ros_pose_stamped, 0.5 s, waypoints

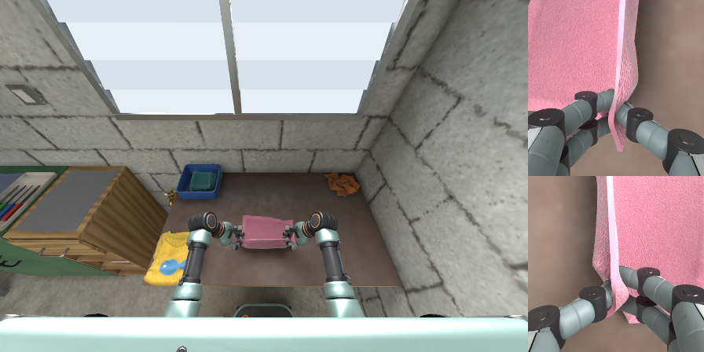R 405 -99 89, 6 44 -90, 100 -1 6, 0, tips 0 -3 141, 12 6 145, -12 4 144. L 405 102 92, 7 -44 -90, -100 -2 -7, 0, tips 0 6 146, 12 -5 147, -12 -5 147. Base. Head 0 50. Camera 130 0 858, 64 0 -77, 0 -100 0
right_pose: {position: {x: 0.4052, y: -0.0994, z: 0.0894}, orientation: {x: -0.687, y: -0.691, z: -0.181, w: 0.135}}
right_gripper: {position: 0.0000}
right_thumb: {thumb_x: 0.0000, thumb_y: -0.0030, thumb_z: 0.1413}
right_index: {index_x: 0.0115, index_y: 0.0058, index_z: 0.1445}
right_middle: {middle_x: -0.0115, middle_y: 0.0045, middle_z: 0.1436}
left_pose: {position: {x: 0.4046, y: 0.1023, z: 0.0924}, orientation: {x: 0.690, y: -0.687, z: 0.186, w: 0.133}}
left_gripper: {position: 0.0000}
left_thumb: {thumb_x: 0.0000, thumb_y: 0.0064, thumb_z: 0.1463}
left_index: {index_x: 0.0115, index_y: -0.0053, index_z: 0.1468}
left_middle: {middle_x: -0.0115, middle_y: -0.0047, middle_z: 0.1469}
base: {forward: 0.0000, left: 0.0000, turn_left: 0.000}
head: {pan: 0.001, tilt: 0.874}

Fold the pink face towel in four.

right_pose: {position: {x: 0.4328, y: -0.1043, z: 0.0855}, orientation: {x: -0.706, y: -0.679, z: -0.146, w: 0.138}}
right_thumb: {thumb_x: 0.0000, thumb_y: 0.0177, thumb_z: 0.1282}
right_index: {index_x: 0.0115, index_y: -0.0138, index_z: 0.1339}
right_middle: {middle_x: -0.0115, middle_y: -0.0126, middle_z: 0.1343}
left_pose: {position: {x: 0.4394, y: 0.0974, z: 0.0883}, orientation: {x: 0.675, y: -0.701, z: 0.187, w: 0.132}}
left_gripper: {position: 0.0005}
left_thumb: {thumb_x: 0.0000, thumb_y: -0.0271, thumb_z: 0.1232}
left_index: {index_x: 0.0115, index_y: 0.0203, index_z: 0.1315}
left_middle: {middle_x: -0.0115, middle_y: 0.0211, middle_z: 0.1311}
base: {forward: 0.0001, left: 0.0000, turn_left: 0.000}
head: {pan: 0.001, tilt: 0.872}
